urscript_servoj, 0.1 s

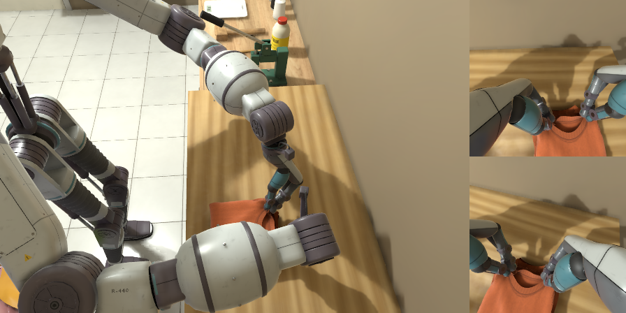R joints 41 46 -32 78 68 -85 26, 640 -373 77, -54 36 -76, 81 -2 -59, 0, tips 18 51 153, 29 58 153, 6 64 155. L joints 61 5 -73 74 52 -74 90, 630 -267 77, -43 -49 -76, -79 -20 57, 0, tips 18 -51 153, 30 -60 154, 6 -65 155. Torso joints 568. Base. Camera 495 -731 922, 4 60 -80, 100 -7 0
servoj([0.7105, 0.7943, -0.5667, 1.3588, 1.1904, -1.4807, 0.4477]) # right
rq_move(255) # right
set_thumb([0.018, 0.051, 0.153]) # right
set_index([0.029, 0.058, 0.153]) # right
set_middle([0.006, 0.064, 0.155]) # right
servoj([1.0649, 0.0837, -1.2715, 1.2912, 0.9097, -1.2890, 1.5732]) # left
rq_move(255) # left
set_thumb([0.018, -0.051, 0.153]) # left
set_index([0.030, -0.060, 0.154]) # left
set_middle([0.006, -0.065, 0.155]) # left
set_torso([0.568])
set_base([0.000, 0.000, 0.0000])

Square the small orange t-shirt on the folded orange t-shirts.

servoj([0.7149, 0.7907, -0.5684, 1.3543, 1.1880, -1.4812, 0.4468]) # right
rq_move(254) # right
set_thumb([0.025, 0.082, 0.140]) # right
set_index([0.028, 0.040, 0.144]) # right
set_middle([0.007, 0.053, 0.149]) # right
servoj([1.0661, 0.0860, -1.2689, 1.2887, 0.9124, -1.2891, 1.5682]) # left
set_thumb([0.025, -0.084, 0.139]) # left
set_index([0.028, -0.040, 0.144]) # left
set_middle([0.007, -0.053, 0.149]) # left
